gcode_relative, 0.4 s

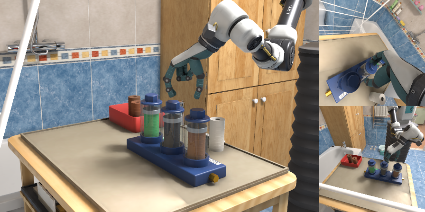R 557 -342 1023, 0 0 -100, 14 -99 0, 53, tips 15 13 124, 24 81 125, 6 81 125, -10 40 66, -22 39 60. Base. Camera 1429 112 1244, -83 -50 -25, -52 85 0

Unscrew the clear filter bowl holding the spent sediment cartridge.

G91 G1 X17.0 Y43.0 Z-7.4 A0.1 B0.4 C-8.5 S52.8
